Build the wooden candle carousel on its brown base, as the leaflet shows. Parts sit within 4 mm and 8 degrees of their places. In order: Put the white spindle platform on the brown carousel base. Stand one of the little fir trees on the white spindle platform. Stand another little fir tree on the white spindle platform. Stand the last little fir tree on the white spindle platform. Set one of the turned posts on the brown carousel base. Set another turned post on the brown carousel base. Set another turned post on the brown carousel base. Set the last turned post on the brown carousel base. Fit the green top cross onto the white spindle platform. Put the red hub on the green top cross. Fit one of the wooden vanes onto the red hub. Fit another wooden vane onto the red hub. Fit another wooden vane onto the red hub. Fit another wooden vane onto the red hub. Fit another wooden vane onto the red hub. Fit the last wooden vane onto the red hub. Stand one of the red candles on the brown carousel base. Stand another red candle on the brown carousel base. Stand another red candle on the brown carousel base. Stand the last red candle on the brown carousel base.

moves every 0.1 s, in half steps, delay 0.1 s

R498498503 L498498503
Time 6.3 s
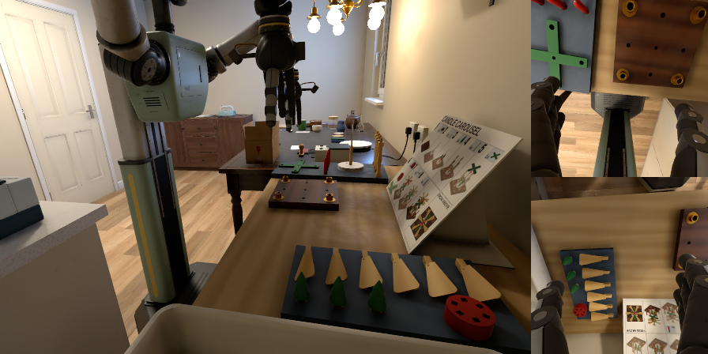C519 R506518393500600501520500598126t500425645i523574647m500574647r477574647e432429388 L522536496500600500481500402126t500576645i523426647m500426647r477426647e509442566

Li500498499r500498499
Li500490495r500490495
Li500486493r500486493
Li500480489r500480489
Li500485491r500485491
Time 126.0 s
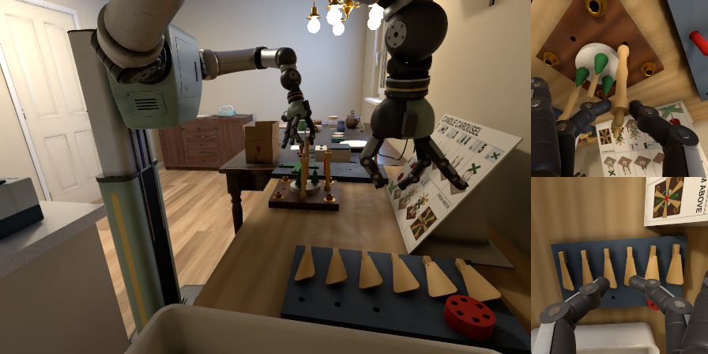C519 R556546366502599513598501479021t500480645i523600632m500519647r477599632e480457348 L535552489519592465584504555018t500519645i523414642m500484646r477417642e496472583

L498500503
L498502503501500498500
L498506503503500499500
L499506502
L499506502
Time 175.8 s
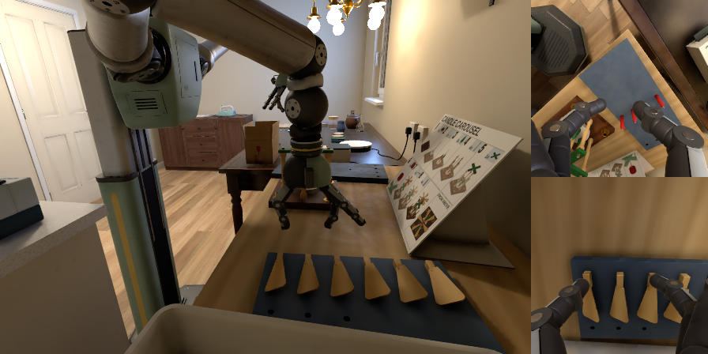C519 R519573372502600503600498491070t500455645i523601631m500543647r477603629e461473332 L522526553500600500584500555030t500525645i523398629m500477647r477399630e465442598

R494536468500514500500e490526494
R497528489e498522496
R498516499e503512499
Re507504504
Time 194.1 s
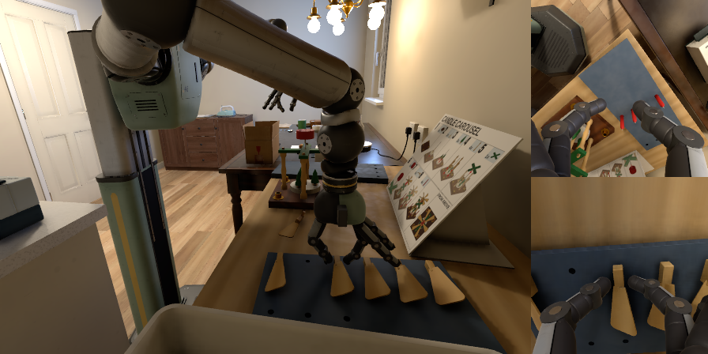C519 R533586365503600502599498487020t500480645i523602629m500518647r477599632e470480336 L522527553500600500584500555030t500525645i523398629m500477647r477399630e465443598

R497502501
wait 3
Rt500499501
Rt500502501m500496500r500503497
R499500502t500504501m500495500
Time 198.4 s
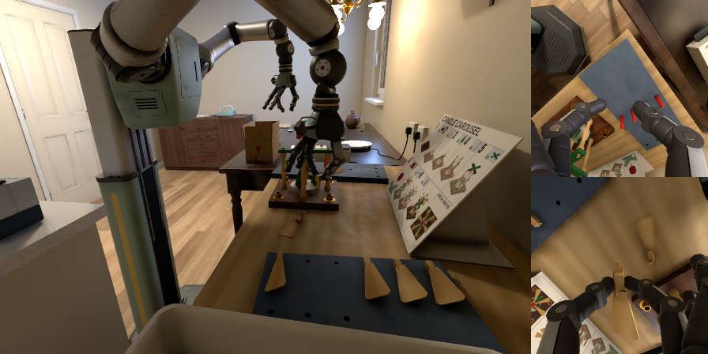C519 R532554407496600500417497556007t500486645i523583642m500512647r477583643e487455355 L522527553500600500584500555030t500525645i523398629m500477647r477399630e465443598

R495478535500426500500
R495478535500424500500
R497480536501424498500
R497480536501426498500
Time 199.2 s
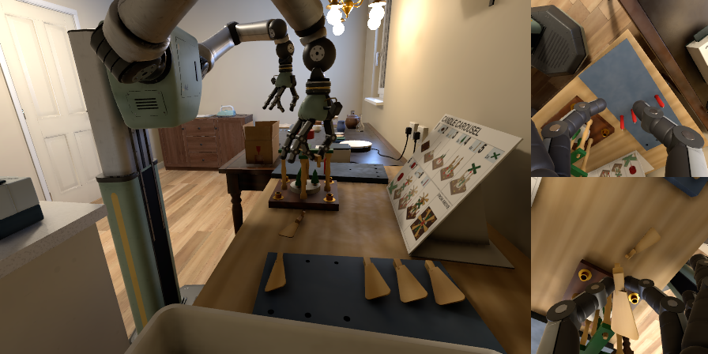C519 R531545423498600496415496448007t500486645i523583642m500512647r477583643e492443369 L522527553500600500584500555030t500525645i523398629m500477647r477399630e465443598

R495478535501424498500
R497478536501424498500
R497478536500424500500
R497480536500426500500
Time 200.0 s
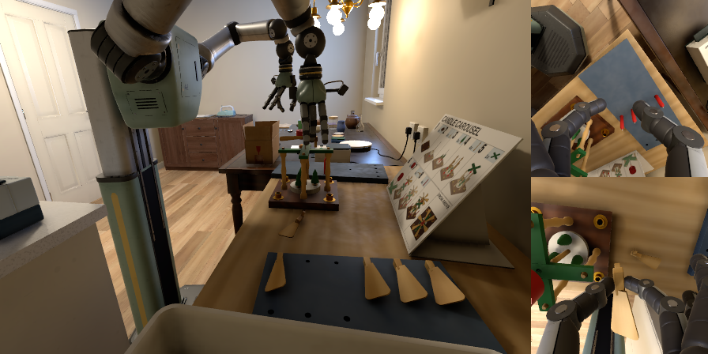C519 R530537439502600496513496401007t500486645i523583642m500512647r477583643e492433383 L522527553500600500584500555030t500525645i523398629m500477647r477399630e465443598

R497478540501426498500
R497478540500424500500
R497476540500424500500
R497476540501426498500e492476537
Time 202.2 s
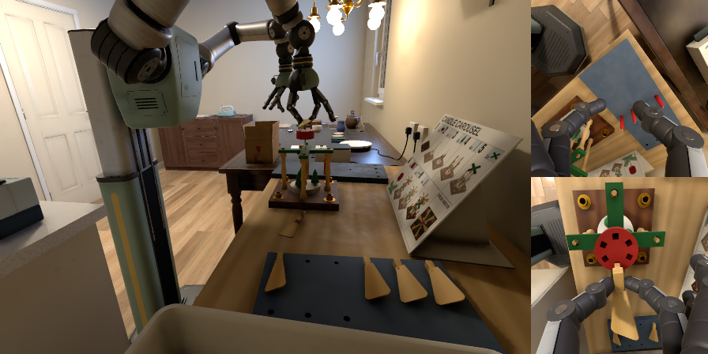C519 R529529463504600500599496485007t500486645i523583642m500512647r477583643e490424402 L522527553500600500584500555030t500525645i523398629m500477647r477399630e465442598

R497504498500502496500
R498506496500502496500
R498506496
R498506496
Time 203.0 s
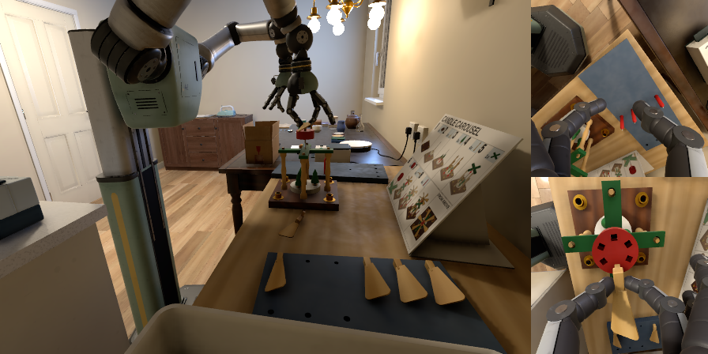C519 R529532463507600500598493484007t500486645i523583642m500512647r477583643e491424402 L522527553500600500584500555030t500525645i523398629m500477647r477399630e465442598

hold
R497506498500502500500
R497512498500506500500
R496512500500506500500
R496510500500504500500
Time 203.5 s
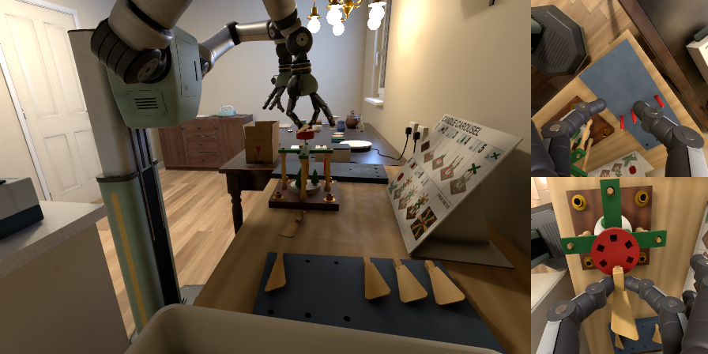C519 R529534463507600500598493481007t500486645i523583642m500512647r477583643e492426402 L522527553500600500584500555030t500525645i523398629m500477647r477399630e465442598

R497504498500502500500
hold
hold
hold
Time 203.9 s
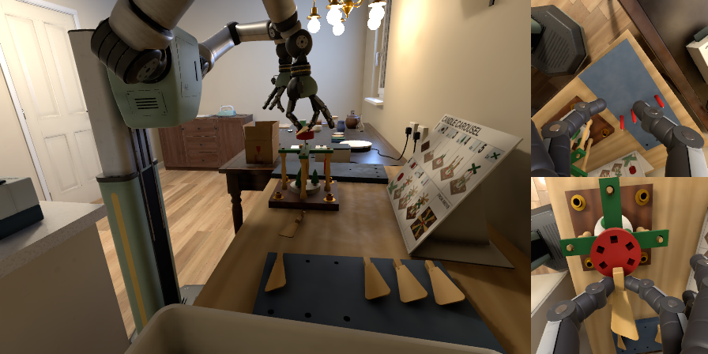C519 R529535463507600500598494480007t500486645i523583642m500512647r477583643e492426402 L522527553500600500584500555030t500525645i523398629m500477647r477399630e465442598

R498500499t500503499m500494498
Rt500501500m500499500
R497500498t500499500m500501500
hold
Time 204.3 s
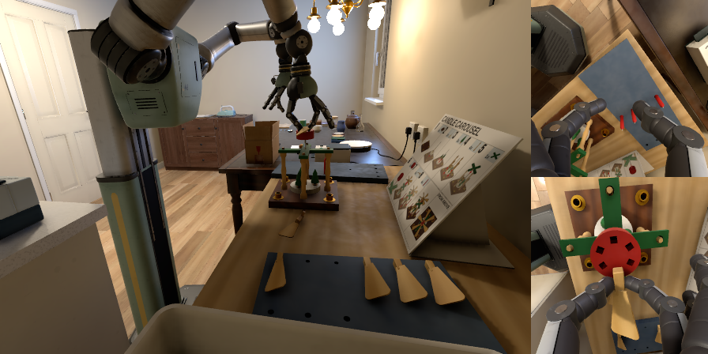C519 R529535463507600500598494480009t500486645i523583642m500513648r477583643e492426402 L522527553500600500584500555030t500525645i523398629m500477647r477399630e465442598

Rt500498500m500501500
Rt500498500
R499494497t500496500m500503499
R498486499t500496500
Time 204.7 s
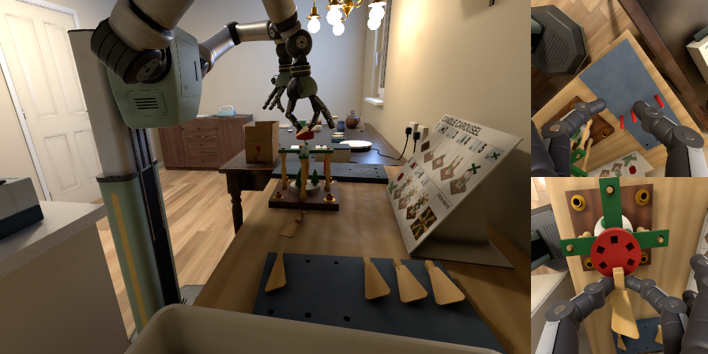C519 R529535463507600500598494480012t500484645i523583642m500514647r477583643e492426402 L522527553500600500584500555030t500525645i523398629m500477647r477399630e465442598

R497468498t500498500i500506497r500507496
R498452496500502500500i500513492m500501500r500512493
R501450491500510500500t500501500i500515490r500515490
R503460483500522500500i500512492r500512492
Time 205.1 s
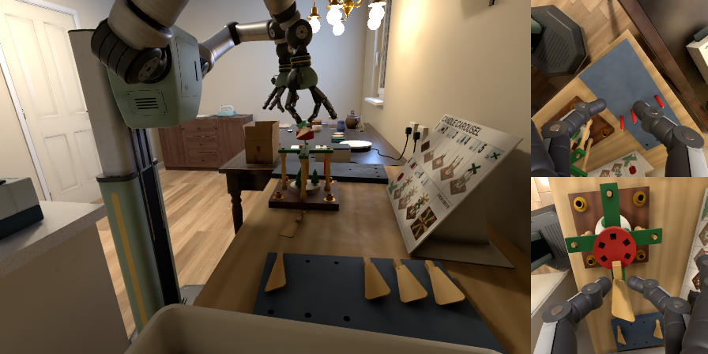C519 R529526462507600499597493477016t500482645i523594636m500516647r477593637e489422401 L522527553500600500584500555030t500525645i523398629m500477647r477399630e465442598

R514478469502544501500i500508494r500509493
R524494453502564501500i500505496
R527508448499572502500r500502498e510518483
R525516452499574502500r500503497e513520487
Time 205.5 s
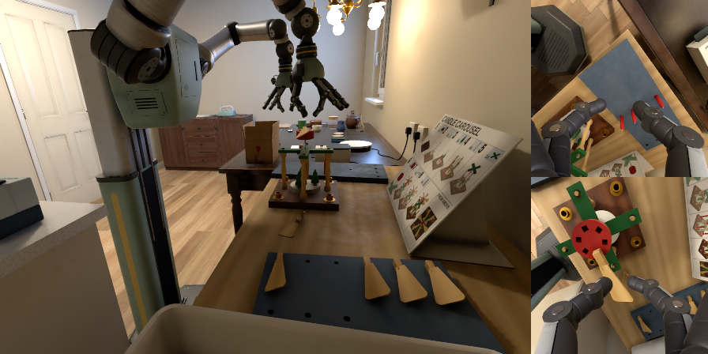C519 R534524454506600497578494438016t500483645i523602630m500516647r477600632e489424396 L522527553500600500584500555030t500525645i523398629m500477647r477399630e465443598

R523520455500574500500e518524483
R522520457500574500500m500499500e519526481
R519520458500574500500
R519520458500574500500
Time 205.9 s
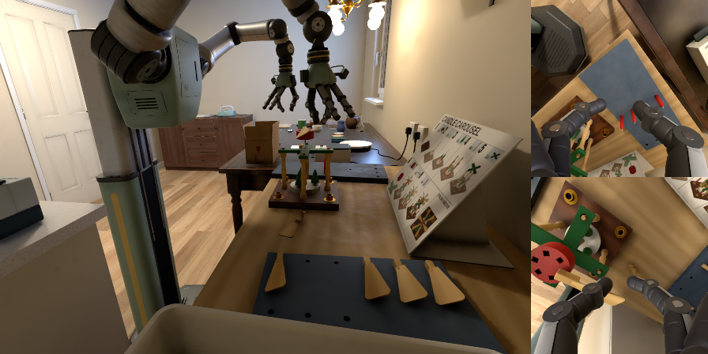C519 R539529445503600495533494406015t500483645i523602630m500516647r477600632e492429391 L522527553500600500584500555030t500525645i523398629m500477647r477399630e465443598

R520522459500574500500
R519522460500572500500
R517520461500572500500
R516520463500574500500
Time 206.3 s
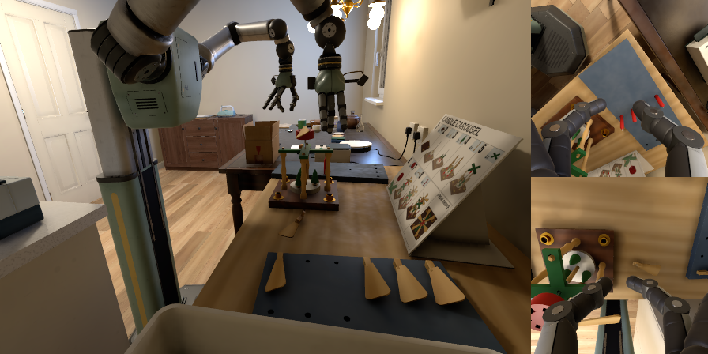C519 R544534436500600494477494403015t500483645i523602630m500516647r477600632e496436386 L522527553500600500584500555030t500525645i523398629m500477647r477399630e465443598

R516520463501574498500
R514522462501574498500e509526482
R512522461500574500500
R511520460500574500500
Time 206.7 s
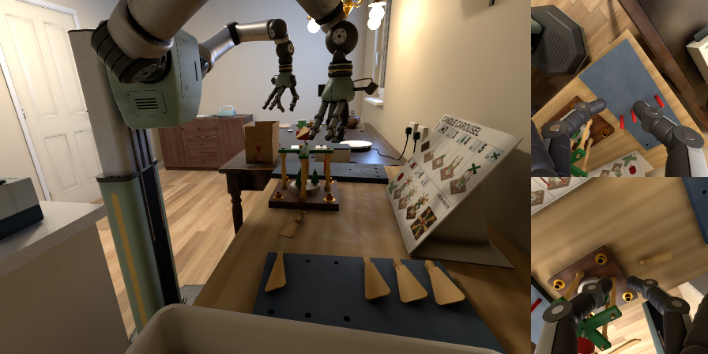C519 R547539428498600495429495430015t500483645i523602630m500515647r477600632e497442382 L522527553500600500584500555030t500525645i523398629m500477647r477399630e465443598

R511520460500574500500
R509520461500574500500
R508520463500574500500
R505520461500574500500
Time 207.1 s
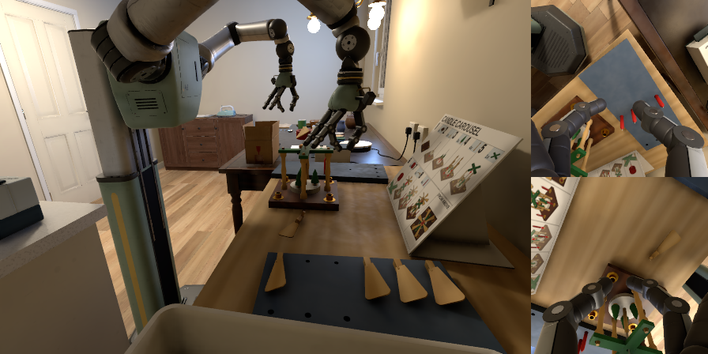C519 R550543420496600497402495480015t500483645i523602630m500515647r477600632e498449375 L522527553500600500584500555030t500525645i523398629m500477647r477399630e465443598

R505520461500574500500
R506520459498574499500e497524477
R503520460498572499500e495508485
R502520462500572500500e493506484
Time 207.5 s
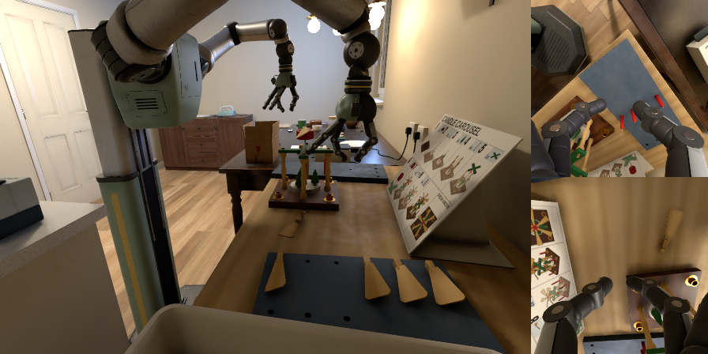C519 R552548412495600499406496535015t500483645i523602630m500515647r477600632e497453370 L522527553500600500584500555030t500525645i523398629m500477647r477399630e465443598

R501520461500574500500e493518477
R499520460500576500500e493526473
R499520460500576500500
R499520460500574500500
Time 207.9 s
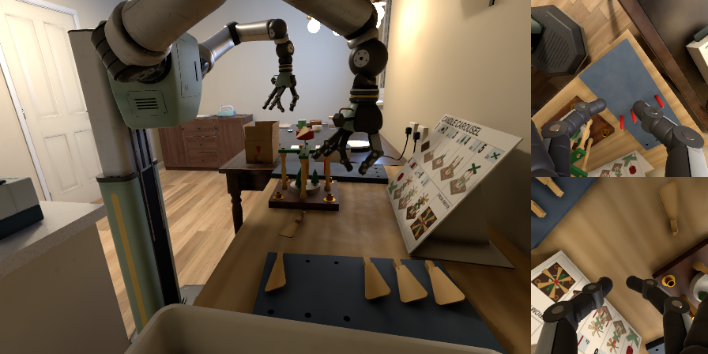C519 R552552403496600502440496580015t500483645i523602630m500515647r477600632e494458363 L522527553500600500584500555030t500525645i523398629m500477647r477399630e465443598

R497520458500574500500
R496520460500574500500
R494520459499574502500
R493520458499574502500e487520478
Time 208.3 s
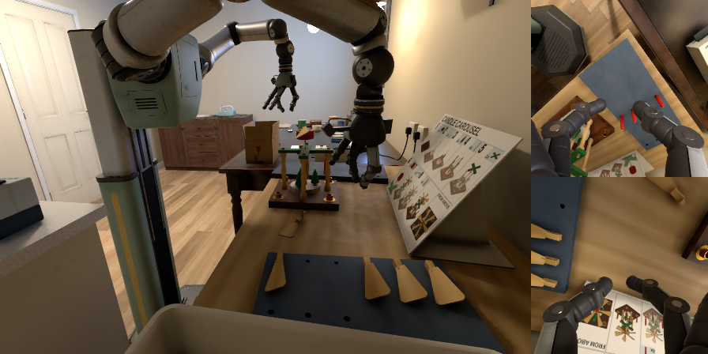C519 R552557395497600503493496600015t500483645i523602630m500515647r477600632e491464357 L522527553500600500584500555030t500525645i523398629m500477647r477399630e465443598

R492522460500572500500e484518476
R492522460500574500500
R491522457499574502500
R492522455499574502500
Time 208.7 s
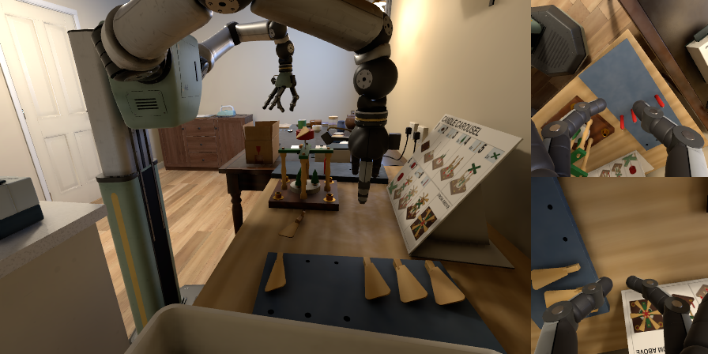C519 R551562387499600504540497591015t500483645i523602630m500515647r477600632e488467352 L522527553500600500584500555030t500525645i523398629m500477647r477399630e465443598

R492522455500574500500
R489522456500574500500
R489524456500576500500e484516483
R490526454500574500500
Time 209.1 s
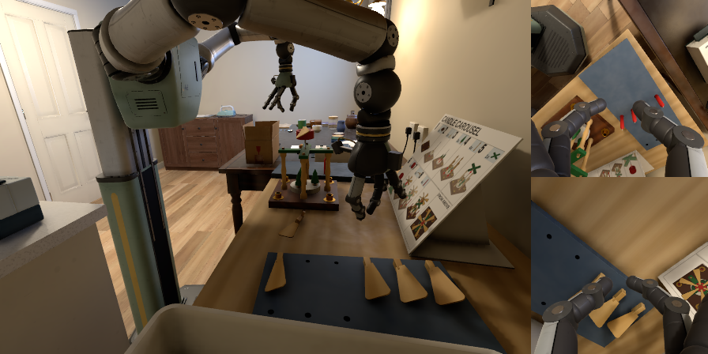C519 R549568376501600504587497549015t500483645i523602630m500515647r477600632e483473346 L522527553500600500584500555030t500525645i523398629m500477647r477399630e465443598

R491528453500574500500
R490530452499572502500
R491528457500564500500
R493526465500550500500
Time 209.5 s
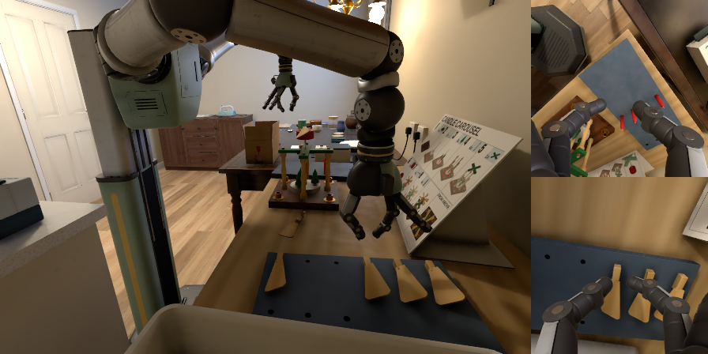C519 R548574366502600503600498498015t500483645i523602630m500515647r477600632e479478342 L522527553500600500584500555030t500525645i523398629m500477647r477399630e465443598

R494528480500528500500
R496526491
R498514499
R497504501
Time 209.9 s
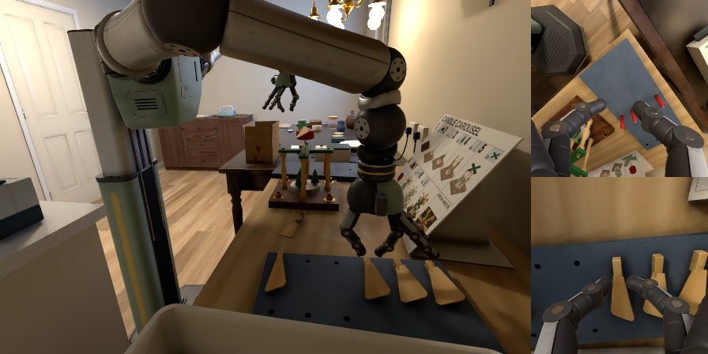C519 R547580363502600503599498485015t500483645i523602630m500515647r477600632e478481342 L522527553500600500584500555030t500525645i523398629m500477647r477399630e465443598

hold
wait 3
R499498502
R500498504
hold
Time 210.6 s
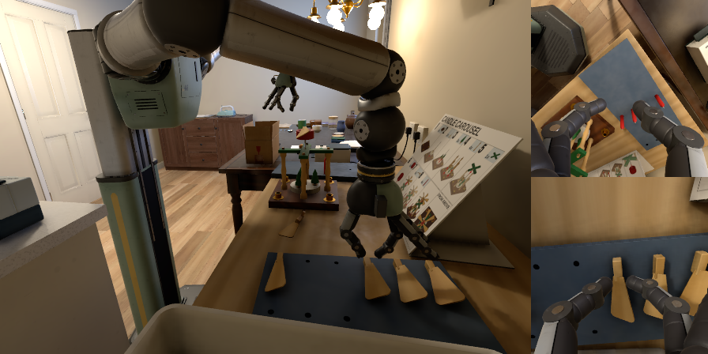C519 R547580363503600503599498486015t500483645i523602630m500515647r477600632e478481342 L522527553500600500584500555030t500525645i523398629m500477647r477399630e465443598

hold
hold
R496516502t500497500m500503500
R496532502
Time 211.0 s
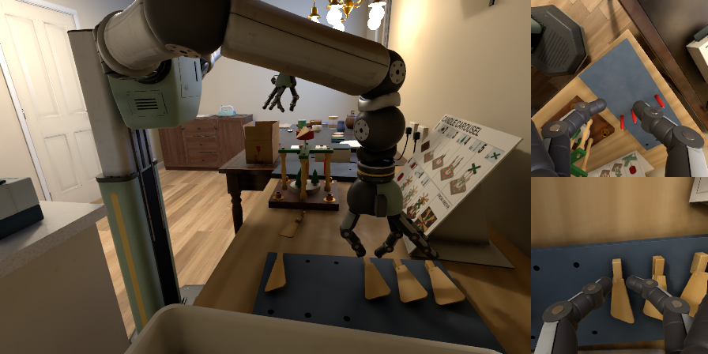C519 R547581363503600503599498486015t500483645i523602630m500516647r477600632e479482342 L522527553500600500584500555030t500525645i523398629m500477647r477399630e465443598

R497532501
R497524501e509504508
R497512501e509502505
Re505502503
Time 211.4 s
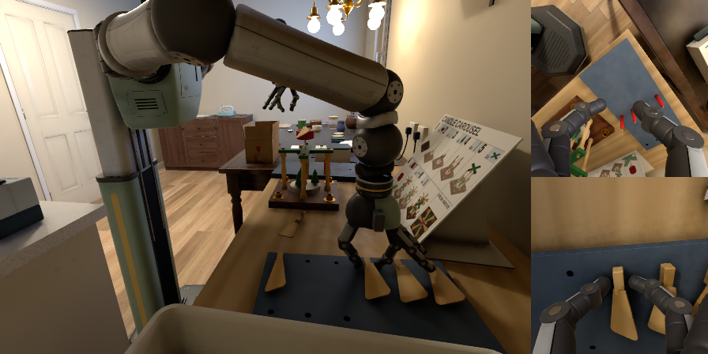C519 R547587363502600503599498486020t500480645i523602630m500518647r477600632e480484343 L522526553500600500584500555030t500525645i523398629m500477647r477399630e465443598

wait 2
R498502499t500501500m500498500r500503497
R498504499t500505500m500495500
Rm500495500
Rm500495500
